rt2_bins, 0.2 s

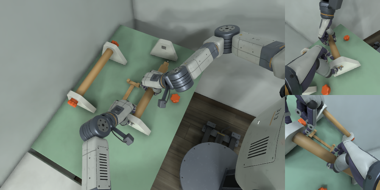R 515 -91 899, 7 -5 -100, 100 0 7, 19, tips 15 22 124, 15 69 125, 6 44 68, -10 40 60, -20 38 54. L 527 59 919, -7 -13 -99, -3 99 -13, 21, tips 14 -22 124, 15 -72 125, 6 -45 63, -10 -43 57, -21 -40 54. Base. Camera 330 239 1653, 25 -35 -90, -88 -48 -5

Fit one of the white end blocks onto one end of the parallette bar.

0 128 128 128 128 128 128 244 128 128 128 128 128 128 128 128 128 128 128 128 128 128 128 124 130 138 127 128 135 143 128 130 129 128 124 128 128 129 132 128 129 129 128 129 129 128 128 128
